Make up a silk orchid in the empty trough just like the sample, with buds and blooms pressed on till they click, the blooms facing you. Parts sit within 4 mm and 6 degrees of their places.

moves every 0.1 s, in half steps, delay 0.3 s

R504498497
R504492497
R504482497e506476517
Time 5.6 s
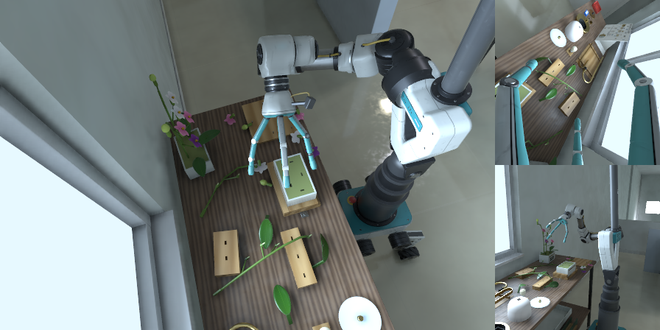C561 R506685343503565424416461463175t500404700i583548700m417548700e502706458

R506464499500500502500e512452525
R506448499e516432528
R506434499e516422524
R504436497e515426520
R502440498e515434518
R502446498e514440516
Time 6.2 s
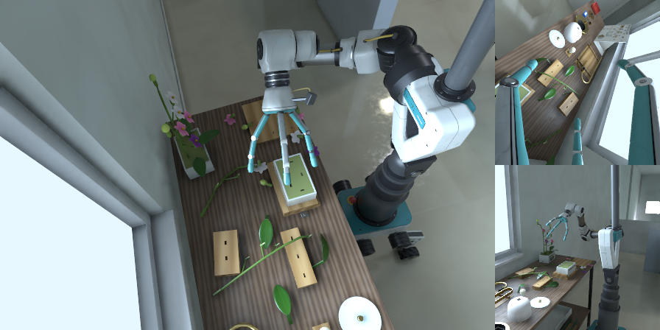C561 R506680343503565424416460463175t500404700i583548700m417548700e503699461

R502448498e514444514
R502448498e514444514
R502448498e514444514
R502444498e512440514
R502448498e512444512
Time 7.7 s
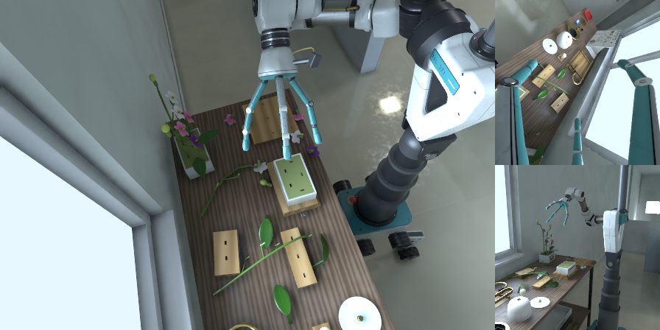C561 R506652343504565424416461463175t500404700i583548700m417548700e509665466

B494496500
B483489500
B471481500
B461475500
B454470501
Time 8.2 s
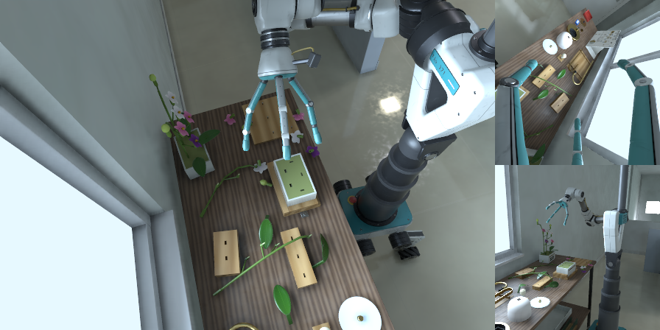C561 R506652343504565424416461463175t500404700i583548700m417548700e510665467

B450468501
B449468500
B452471500
B458475500
B467480500
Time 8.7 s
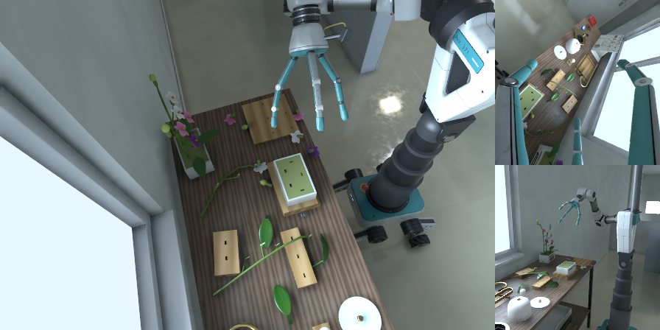C561 R525652361504565424416461463175t500404700i583548700m417548700e529665485

B478487500
B490494500
hold
hold
hold
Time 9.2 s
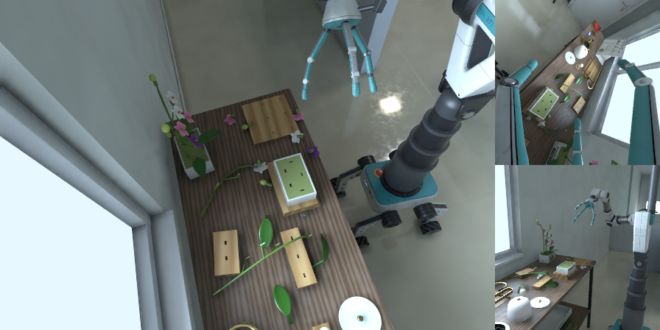C561 R543652378504564424416461463175t500404700i583548700m417548700e546665500

hold
hold
hold
hold
hold
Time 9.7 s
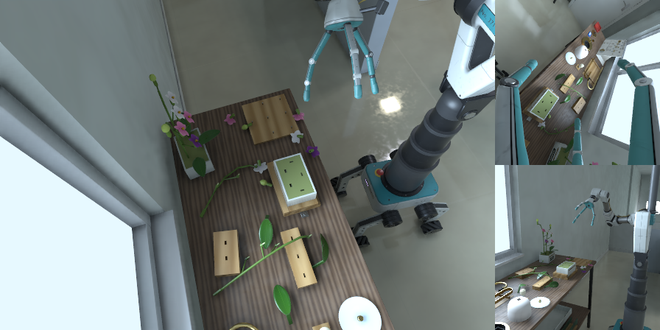C561 R544652376504565424416461463175t500404700i583548700m417548700e547665500

hold
R484528514506528487500t500501500i499499500m501499500
R464556531512554472500t500507500i494497500m506497500
R452578545515576464500t500512500i490494500m510494500
R446584550513582462500t500511500i490495500m510495500
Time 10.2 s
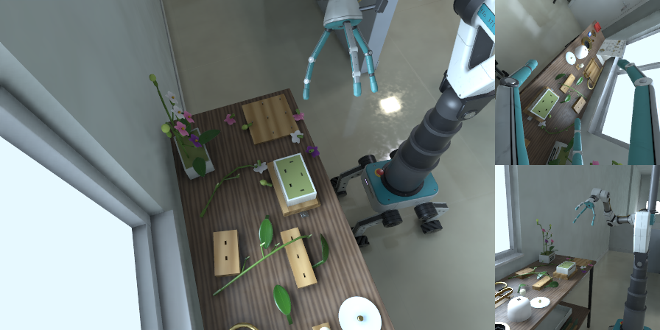C561 R543652378504565424416461463175t500404700i583548700m417548700e547665501

R446586548509586462500t500511500i491495500m509495500
R444588548505588463500t500511500i490495500m509495500
R444588548501590465500t500511500i491494500m509494500
R444588546498590470500t500511500i491494500m509494500
R444588546494592473500t500511500i491494500m509494500
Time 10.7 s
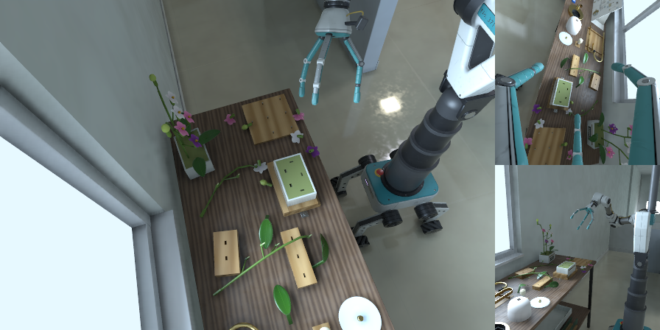C561 R532667387485572432401485506151t500418700i571541700m429541700e551668509

R444588546491592477500t500511500i490495500m510495500
R446588546487592480500t500510500i490495500m510495500
R446588546483592482500t500505500i493496500m507496500
R446588546480592487500t500522498i473484497m527484497
R446586544478590489500t500502500i499499500m502499500e543602474
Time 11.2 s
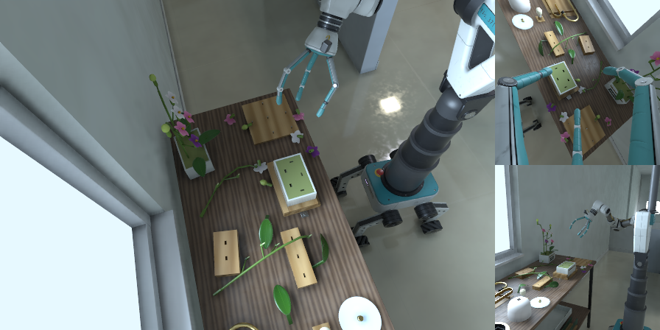C561 R518687398462577449425507566115t500437700i556532700m444532700e556678513

R449578540479580493500t500497500e550618457
R456568534479570497500e555618448
R467552527484554500500m495503500e552598450
R478536519488540502500e544576455
R489520510e530548469
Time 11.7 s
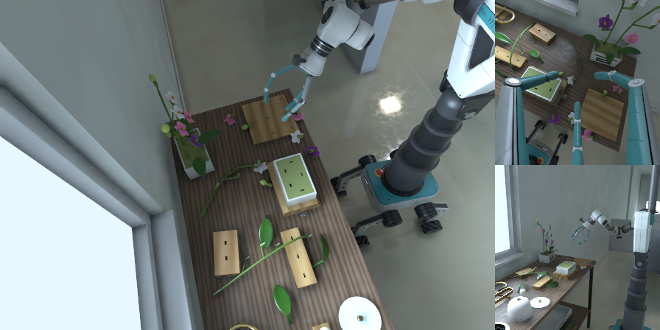C561 R505706409444576469481525595091t500447700i544526700m456525700e563696508

R496508503498510500500
hold
R502498500
hold
hold
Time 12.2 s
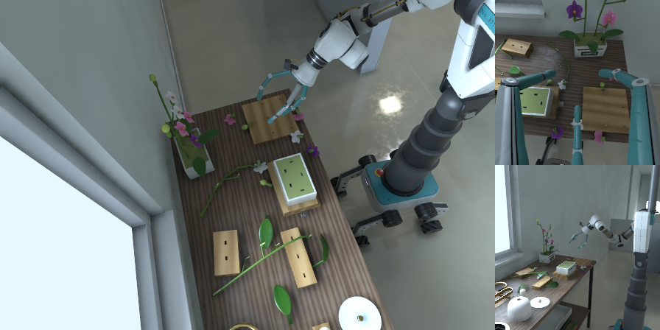C561 R499713414437574478507534594100t500444700i549528700m451528700e571711500

hold
hold
R504496497
hold
hold
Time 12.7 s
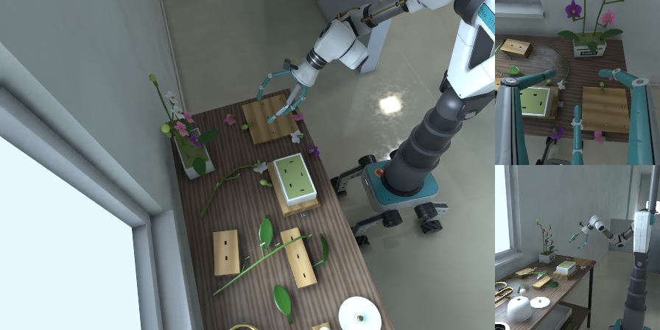C561 R499713414437575479508533594100t500444700i549528700m451528700e571711499

hold
R504498497
hold
hold
hold
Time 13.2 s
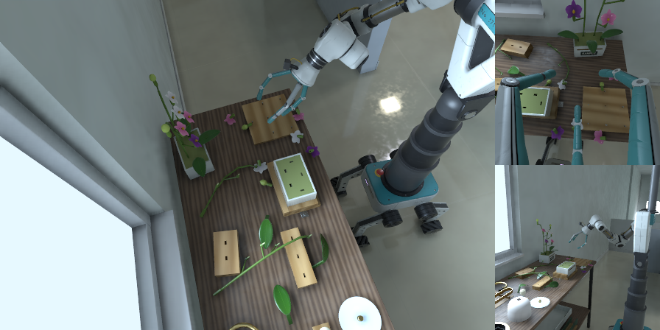C561 R499713414437575479508533594100t500444700i549528700m451528700e571711499

hold
R518498453500504500500t500502500i498499500m502499500e498524442
R531498407500506500500t500508500i494496500m506496500e500542383
R544500367500508500500t500512500i490494500m510494500e503550338
R546498356500508502500t500512500i490494500m510494500e512542329
